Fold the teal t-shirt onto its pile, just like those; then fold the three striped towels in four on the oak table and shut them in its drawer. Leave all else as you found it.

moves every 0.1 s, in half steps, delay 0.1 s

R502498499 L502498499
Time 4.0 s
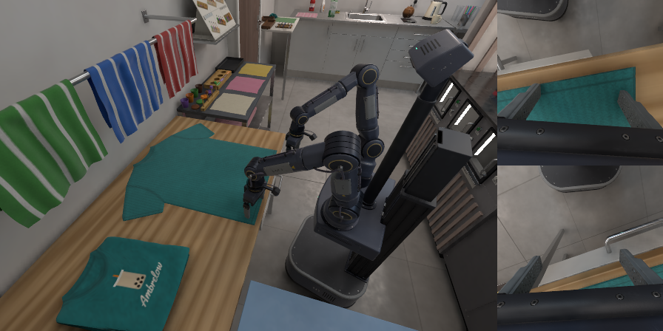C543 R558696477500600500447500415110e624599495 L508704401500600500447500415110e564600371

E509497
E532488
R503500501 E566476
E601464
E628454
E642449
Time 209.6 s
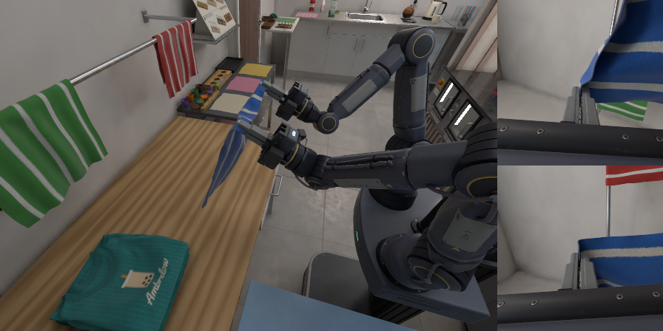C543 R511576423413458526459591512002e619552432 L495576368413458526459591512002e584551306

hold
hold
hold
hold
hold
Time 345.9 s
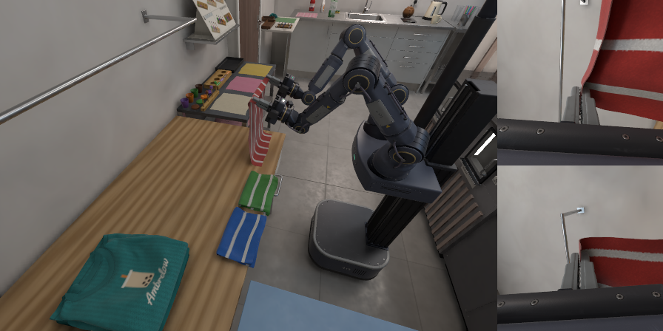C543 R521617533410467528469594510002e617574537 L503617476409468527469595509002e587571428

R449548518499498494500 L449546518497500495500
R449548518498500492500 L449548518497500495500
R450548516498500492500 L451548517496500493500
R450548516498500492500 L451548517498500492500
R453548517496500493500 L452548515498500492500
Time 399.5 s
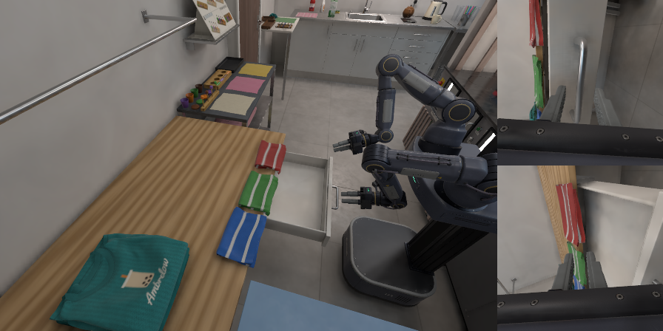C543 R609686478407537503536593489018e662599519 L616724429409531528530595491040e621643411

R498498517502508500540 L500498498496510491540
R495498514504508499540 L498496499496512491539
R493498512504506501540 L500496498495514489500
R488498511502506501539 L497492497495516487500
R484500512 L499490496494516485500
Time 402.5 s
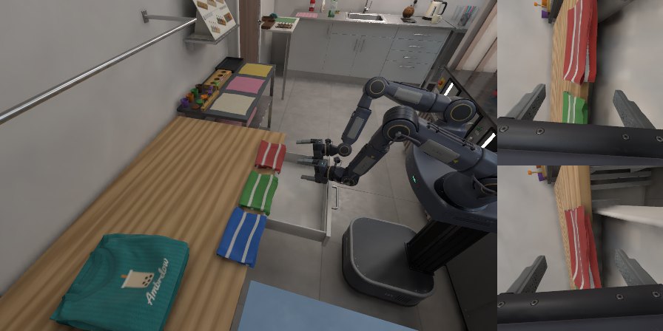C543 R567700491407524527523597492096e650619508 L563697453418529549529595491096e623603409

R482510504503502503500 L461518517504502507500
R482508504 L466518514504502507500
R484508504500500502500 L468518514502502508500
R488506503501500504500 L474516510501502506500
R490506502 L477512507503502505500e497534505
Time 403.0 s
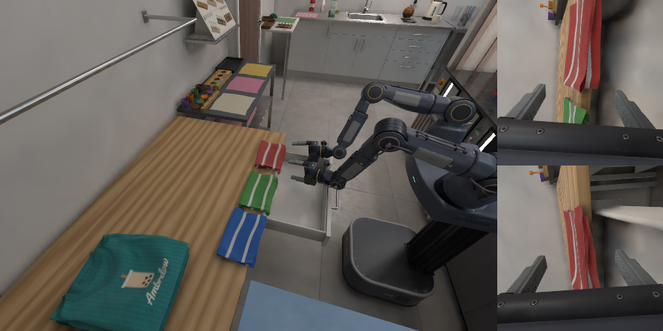C543 R562703492406522528521598494096e648624505 L552702457417522551522597493096e620614409

L489506505
R498498500500502500500
R502498500 L502498500
hold
L500500500
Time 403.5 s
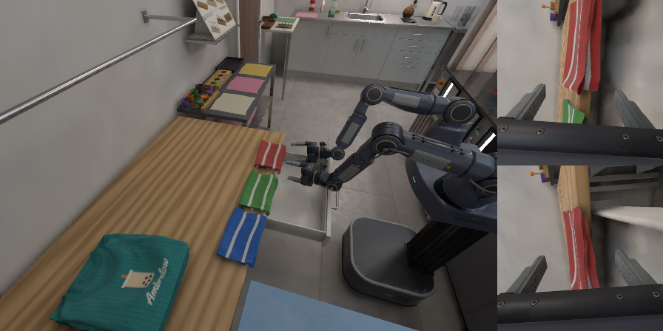C543 R561704492407521529520598494096e648626504 L550704457417520552520598494096e620618410

R493500504500500502500 L493502506500504502500
R483502508 L484504512503508503500
R474504510501500504500 L474506519503512505500
R468504512501500504500 L470506521503512505500
R466504514501500504500e499530496 L469504526503510505500
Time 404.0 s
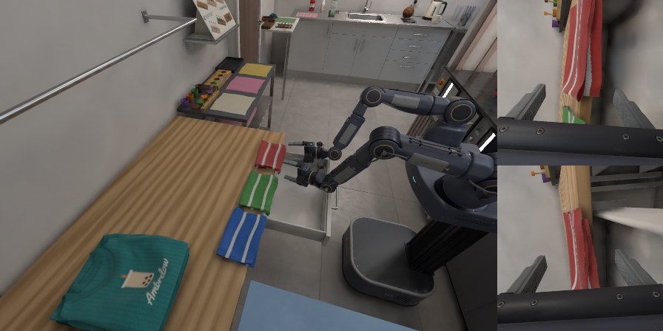C543 R556705494406519529518598494096e647628504 L546705460420517558517598494096e619622409

R467502516503500503500 L469498526503506503500
R473502515503500503500 L473498525
R478500509501498504500 L480494521
R489500505 L490488511
L500478502
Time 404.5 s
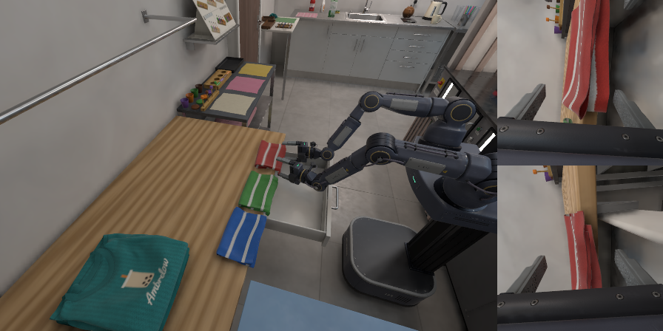C543 R548706497405516528515599495096e647634502 L538705466422515561515599495096e619629409

L511474493
L516472490
L518476490
L516476490e502474501
L507480496e503484503
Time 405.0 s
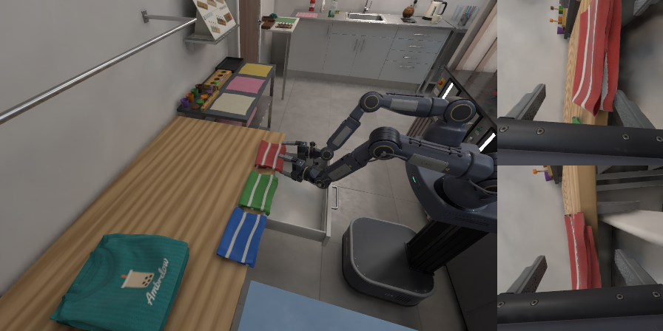C543 R548706497405516528515599495096e647634502 L541699465422515561515599495096e619622409

L499484502e503492503
L486490509e501506504
L480490513
L488496509
hold
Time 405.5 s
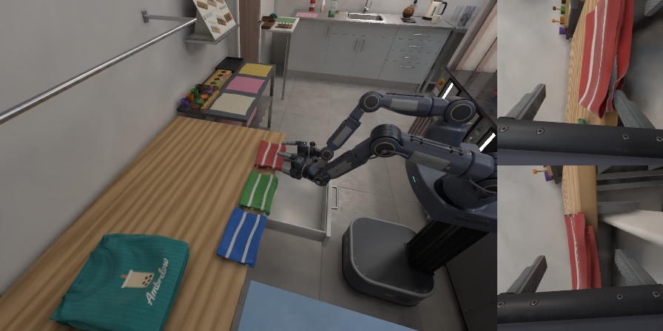C543 R548706497405516528515599495096e647634502 L539696466422515561515599495096e619620409

hold
hold
L512502491
L523506484
L526514481
L521522485
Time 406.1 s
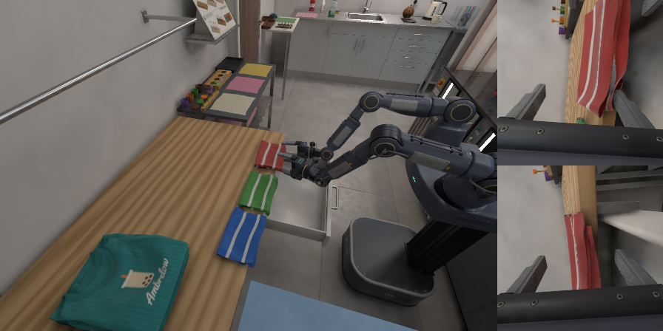C543 R548706497405516528515599495096e647634502 L541697465422515561515599495096e619620409

L514530491500502500500
L505532497
L497526503
L490520509
L483508514
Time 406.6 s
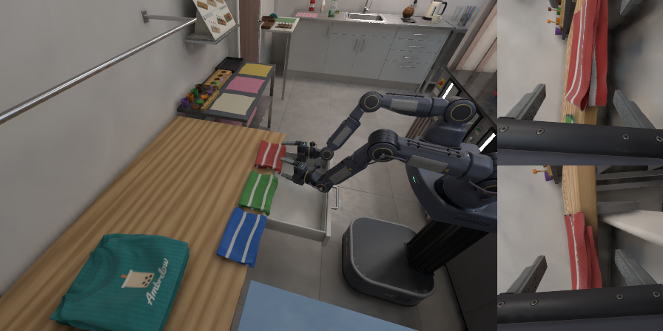C543 R548706497405516528515599495096e647634502 L543704463422515561515599495096e619626408

L481502517
L486498511
L497498503
hold
hold
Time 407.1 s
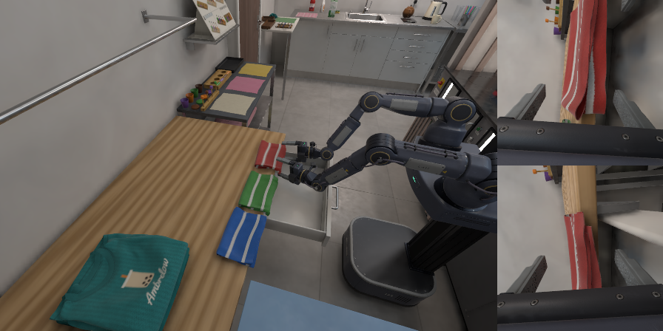C543 R548706497405516528515599495096e647634502 L539706466422515561515599495096e619630409

hold
L499496502
L497496503
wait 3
R502498500500500500460 L502498500500500500460
R502498500500500500460 L502498500500500500460
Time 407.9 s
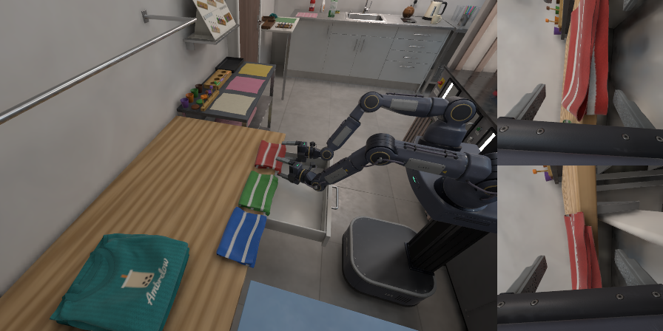C543 R548706497405516528515599495096e647634502 L538706466422515561515599495096e619630409

R502498500500500500460 L502498500500500500460
hold
R502498500500500500460 L502498500500500500460
R502498500500500500460 L502498500500500502460
R502498500500500502460 L502498500500500502460
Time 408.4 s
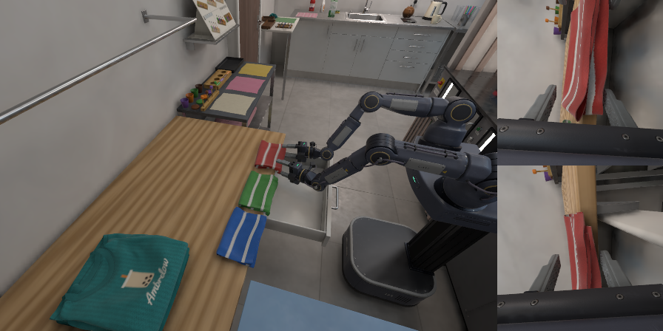C543 R548706497405516528515599495056e647634502 L538706467422515561515599495059e619630409

R502498500500500502460 L502498500500500500460
R502498500500500500460 L502498500500500500460
R502498500500500500460 L502498500500500500461
R501498498500500500472
hold
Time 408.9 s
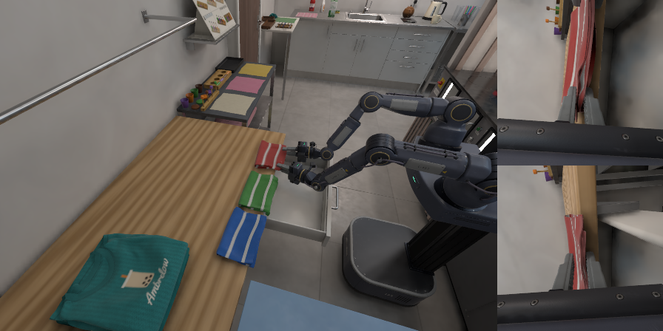C543 R548706497405516528515599495016e647634502 L538706467422515561515599495005e619630409

hold
hold
hold
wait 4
L505498497
L507498494
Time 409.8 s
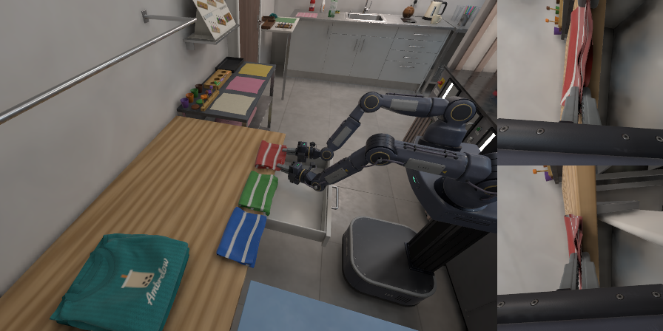C543 R548706497405516528515599495004e647634502 L538706467422515561515599495004e619630409

R504498499 L509496494
L507496496
L505498497
hold
hold
